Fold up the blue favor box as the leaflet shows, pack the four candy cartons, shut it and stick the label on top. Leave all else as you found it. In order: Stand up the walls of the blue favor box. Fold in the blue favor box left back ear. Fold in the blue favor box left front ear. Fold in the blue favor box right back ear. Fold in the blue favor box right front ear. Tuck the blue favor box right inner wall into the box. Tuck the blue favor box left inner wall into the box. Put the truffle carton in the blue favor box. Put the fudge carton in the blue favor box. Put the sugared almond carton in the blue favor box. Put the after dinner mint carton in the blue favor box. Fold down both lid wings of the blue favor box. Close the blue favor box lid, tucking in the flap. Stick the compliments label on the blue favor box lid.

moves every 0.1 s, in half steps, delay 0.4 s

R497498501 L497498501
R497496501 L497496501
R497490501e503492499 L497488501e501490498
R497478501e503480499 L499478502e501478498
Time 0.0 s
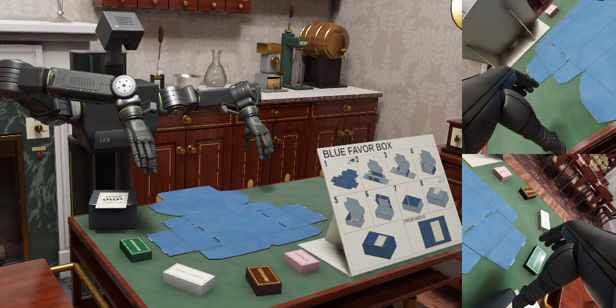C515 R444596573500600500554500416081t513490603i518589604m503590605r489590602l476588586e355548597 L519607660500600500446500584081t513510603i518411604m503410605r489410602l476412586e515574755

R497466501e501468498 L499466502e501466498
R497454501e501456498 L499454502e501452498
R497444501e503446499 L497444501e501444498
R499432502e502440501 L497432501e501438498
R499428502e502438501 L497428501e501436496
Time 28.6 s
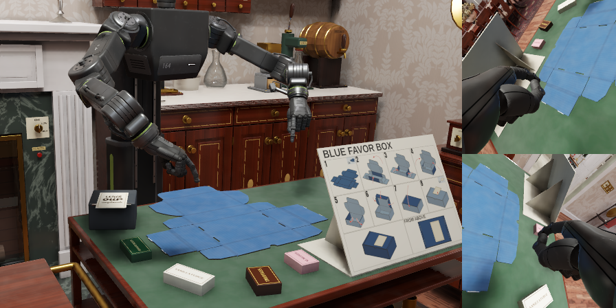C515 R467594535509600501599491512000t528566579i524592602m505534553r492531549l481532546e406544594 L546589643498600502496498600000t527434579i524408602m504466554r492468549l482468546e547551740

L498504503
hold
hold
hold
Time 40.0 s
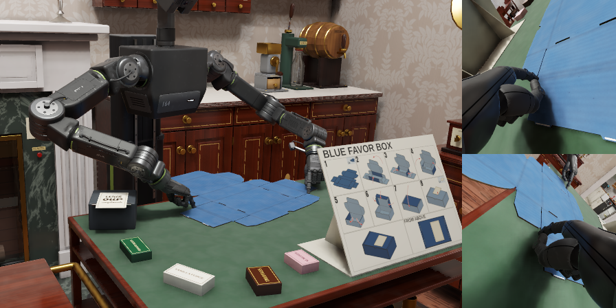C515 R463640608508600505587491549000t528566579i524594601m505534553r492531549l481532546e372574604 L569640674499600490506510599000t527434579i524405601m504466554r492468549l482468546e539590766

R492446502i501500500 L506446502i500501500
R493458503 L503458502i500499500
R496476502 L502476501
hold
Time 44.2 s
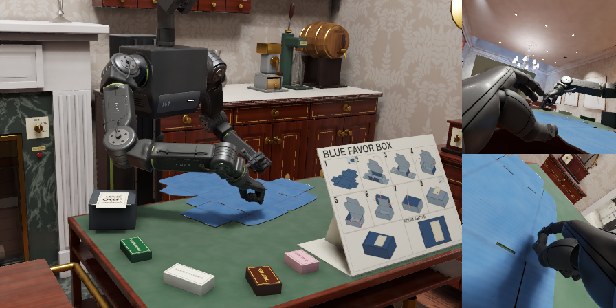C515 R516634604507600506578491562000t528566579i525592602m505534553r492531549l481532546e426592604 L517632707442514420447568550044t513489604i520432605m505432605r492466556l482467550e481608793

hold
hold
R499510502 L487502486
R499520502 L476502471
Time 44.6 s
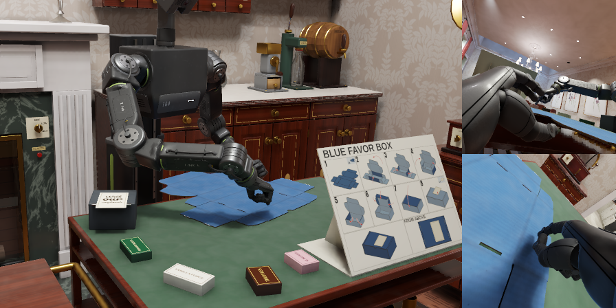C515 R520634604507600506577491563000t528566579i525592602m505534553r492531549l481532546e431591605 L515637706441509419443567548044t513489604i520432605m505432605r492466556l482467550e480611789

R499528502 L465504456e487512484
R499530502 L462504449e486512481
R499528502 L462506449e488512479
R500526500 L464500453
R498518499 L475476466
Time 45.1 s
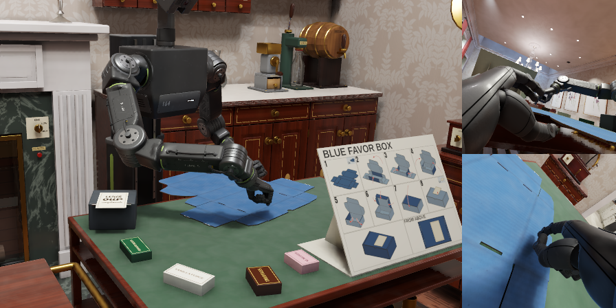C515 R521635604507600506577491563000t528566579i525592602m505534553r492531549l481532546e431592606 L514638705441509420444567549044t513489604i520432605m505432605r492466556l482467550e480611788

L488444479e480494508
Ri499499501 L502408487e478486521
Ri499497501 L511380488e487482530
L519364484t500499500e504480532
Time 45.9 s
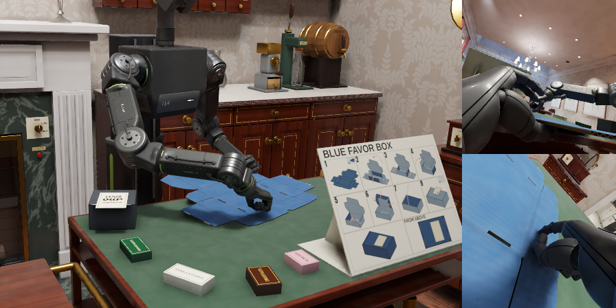C515 R520640603508599507577489563000t528566579i525595601m505534553r492531549l481532546e432593607 L507627693441510420444567549046t513490604i520432605m505432605r492466556l482467550e475612788

R501508503i498494502 L560376449e583508475
L569384443t502496500e599508462
Ri498493503 L572392438e613502459
Ri498494503 L569408443t502496501e611494460
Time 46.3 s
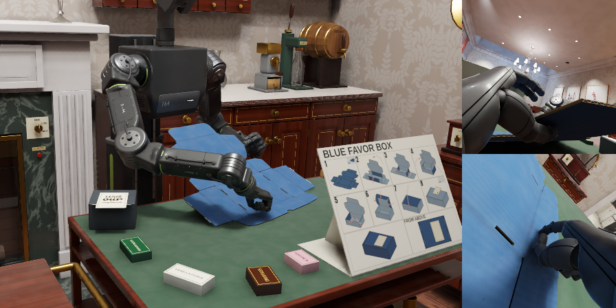C515 R520640604508599507577489563000t528566579i525595601m505534553r492531549l481532546e432593607 L512605689441510420444567549046t511491604i520432605m505432605r492466556l482467550e481609792

L556430454
Ri498493503 L523472482t502496500
L488512511
Ri498494502 L454552539
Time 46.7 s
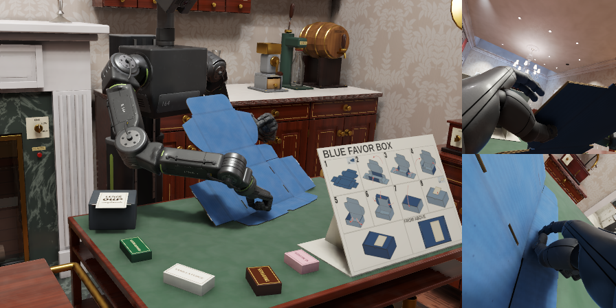C515 R521640604508599507577489563000t528566579i525594601m505534553r492531549l481532546e432593607 L522587681441509420444567549045t512490604i520432605m505432605r492466556l482467550e496610787

L436578553
L430598559t500499500e380506533
Ri498492502 L430608559e381502527
L436618553t499500500e394498516
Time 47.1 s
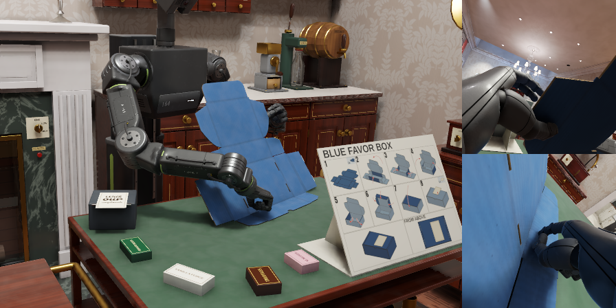C515 R521640604508599507577489563000t528566579i524594602m505534553r492531549l481532546e432593607 L528580676441509420444567549043t513488605i520432605m505432605r492466556l482467550e505609784

Ri499491503 L443626548e409500505
L450632541t498500500e427504493
L457636534t498500500e445508484
L466640528t499501500e463516472
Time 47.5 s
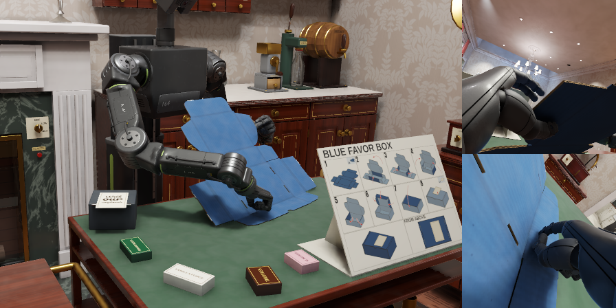C515 R521640604508599507577489563000t528566579i524594601m505534553r492531549l481532546e432593607 L518593685442509419443567548042t514487605i520432605m505432605r492466556l482467550e487610789

Ri498490503 L474638521e481520465
L481624514e493522464
Ri498490504 L487600508
L492566504
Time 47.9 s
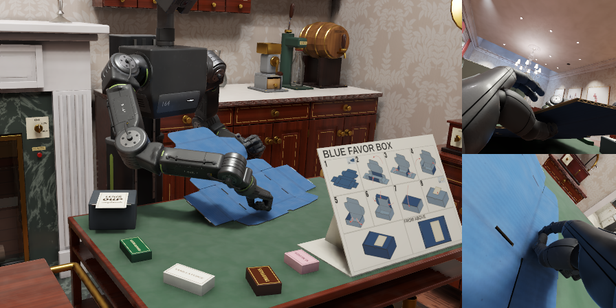C515 R521640604508599507577489563000t528566579i524594601m505534553r492531549l481532546e432593607 L510613691442508419443567548043t513488605i520432605m505432605r492466556l482467550e474611789

Ri498490504
Ri498490503
L500504500
hold
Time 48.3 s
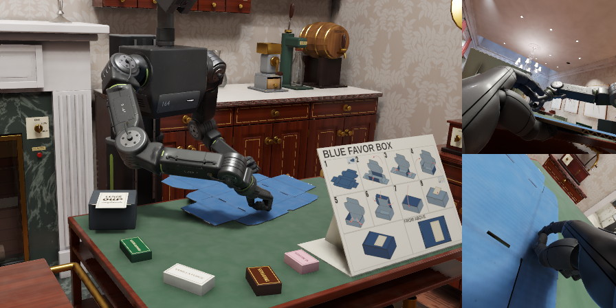C515 R521640604508599507577489563000t528566579i524593601m505534553r492531549l481532546e432593607 L507633694442508419443567548044t512489605i520432605m505432605r492466556l482467550e471614783

hold
Ri498490503
hold
Ri498489503
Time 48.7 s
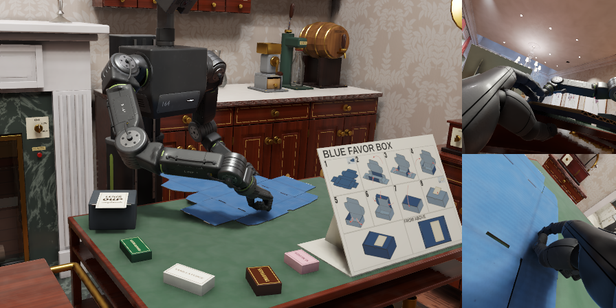C515 R521640604508599507577489563000t528566579i524593602m505534553r492531549l481532546e432593607 L506637694441509419444567548044t512489605i520432605m505432605r492466556l482467550e472615782

L501500498
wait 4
R496488499
R493468500496500502500i497489503
R477458498503494495500
R454460500514488483500i499493502
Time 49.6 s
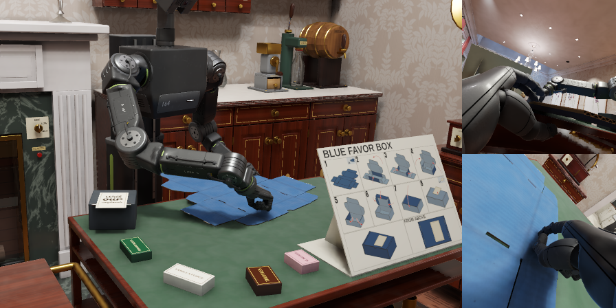C515 R521640604508599507577489563000t528566579i524593602m505534553r492531549l481532546e432593607 L506637694441509420444567548044t512489605i520432605m505432605r492466556l482467550e472615782

R430490500527480472500i501503499
R417522501533478467500i502508498
R430546500528482471500i502509497
R451556500519488479500i501506498
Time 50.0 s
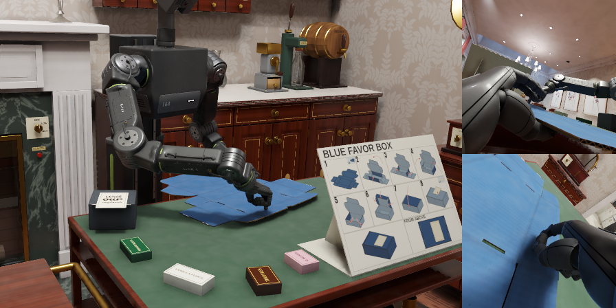C515 R519636604509599508576488564000t528566579i522583604m505534553r492531549l481532546e430593606 L507637694441509420444567549044t512489605i520432605m505432605r492466556l482467550e472615782

R476554500i501503499
R489548502505496496500 L500496500t501501500
R496532502 L499476494
L496452488502500501500
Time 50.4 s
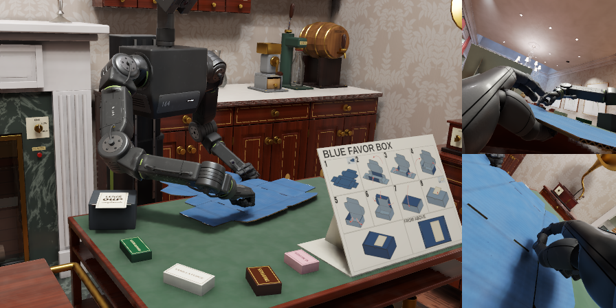C515 R509638604523594524565467568000t528566579i524590602m505534553r492531549l481532546e420597607 L506637694441509420444567549044t512489605i520432605m505432605r492466556l482467550e472615782

L500430476504500505500
Rt500497504i500497502 L504416466506500509500t500499500
Ri500496502 L516414455511500515500e523488523
Rt500496505 L530418450518498523500t501497500e546488525
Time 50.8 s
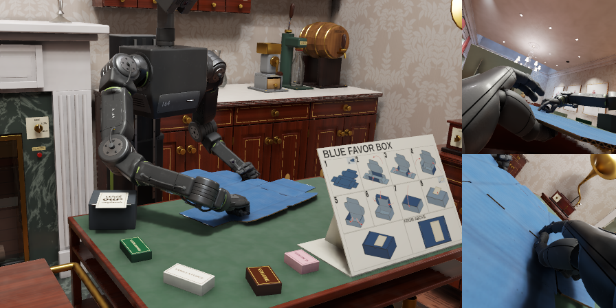C515 R507644604526592528562462568000t527568577i524595600m505534553r492531549l481532546e420599609 L506636694441509420444567549045t513490605i520432605m505432605r492466556l482467550e472615782

Rt500495505i500494503 L547428443526498533500
Rt500495506i501493503 L558442438531498539500t501495499
Rt500494506i501492503 L568456433535498544500t501494499
Rt500493507i502491504 L572472428539498546500t502492500
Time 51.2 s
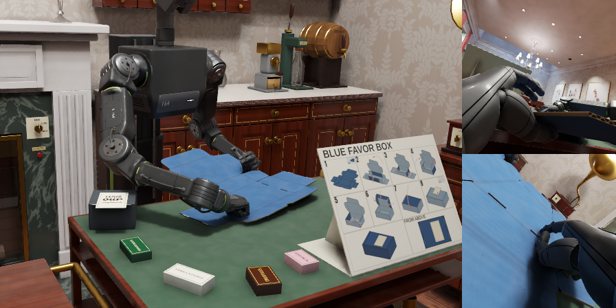C515 R507644604526592529562461568000t527569576i524598599m505534553r492531549l481532546e421600609 L507623688440510420441562552047t512492605i520432605m505432605r492466556l482467550e472613785

Rt500493507i502488505 L574488425540498547500
Rt500492508i502487505 L576502426543498550500t502491500e678440482
Ri503487504 L573520429545498551500t501492500e674428470
Rt500492508i503487504 L572536435547498552500t501492500e665418459
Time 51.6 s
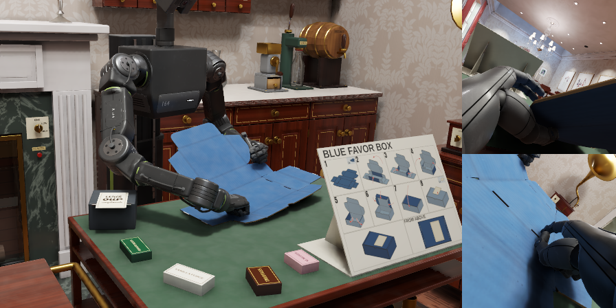C515 R507644604527592529562460567000t527568576i522598599m505534553r492531549l481532546e421600610 L516614679438511422431539561048t512493604i520432605m505432605r492466556l482467550e486611788

Ri503487504 L566552444547498552500t500494500e643420448
Rt499492508 L559562453548496550500
Ri502488504 L551566465546496546500
Rt499492509i502487504 L538562473537498538500
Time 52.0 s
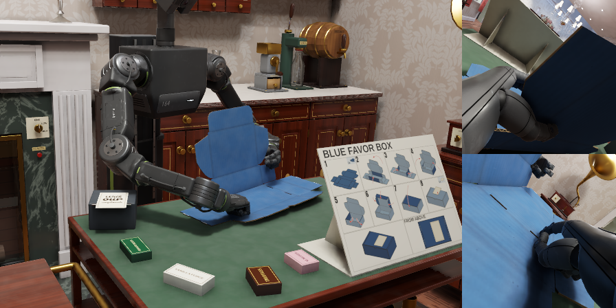C515 R507644605526592529562461568000t528567578i523595601m505534553r492531549l481532546e421600610 L527615667434511426425504567044t513489604i520432605m505432605r492466556l482467550e512604785

Rt499491509 L517526490514498515500t497496499
L492484509492498487500
Ri502487504 L469452527473500465500t496497499
Rt498491509i502486504 L454436539461500451500
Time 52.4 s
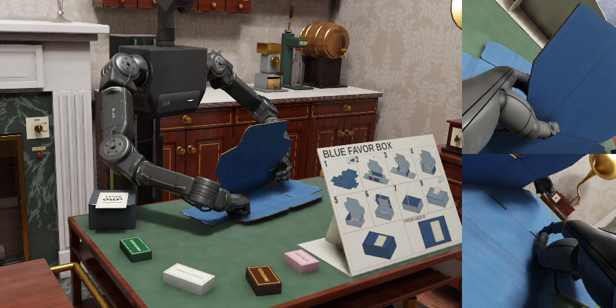C515 R507644605526592529563461568000t528566578i524594601m505534553r492531549l481532546e421600609 L535624660432510428429468563043t515488605i520432605m505432605r492466556l482467550e533593777

L444434549454500446500t498498500
Rt498491509 L436442558451498444500
L428458569449498443500t501499500
L422474577451498444500e307576536
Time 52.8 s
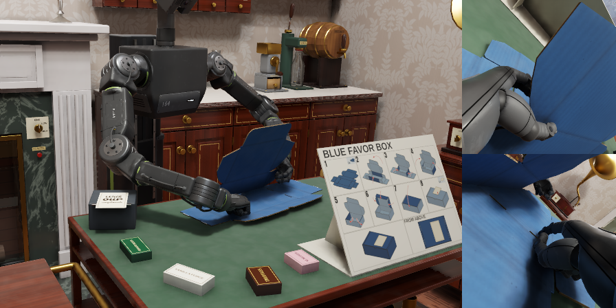C515 R507644605526592529563461568000t528566578i524593602m505534553r492531549l481532546e420600609 L535623661432512427427474563043t512487604i520432605m505432605r492466556l482467550e533592776

Ri502486503 L428492576455498449500t502500500e317558522
L436502568462498457500t501501501
Rt498491509 L456504545474498470500t501502501r500501500
Lt501502501
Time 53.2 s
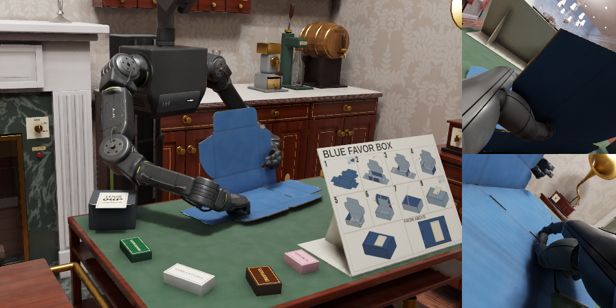C515 R507644605526592529563461568000t528566579i524593602m505534553r492531549l481532546e420600609 L525614670435512425425512566041t511486604i520432605m505432605r492466556l482467550e514603786

Ri501486504 L490500510
Ri500486504 Lt501501500
L499500502
Ri500487504 Lr500501499
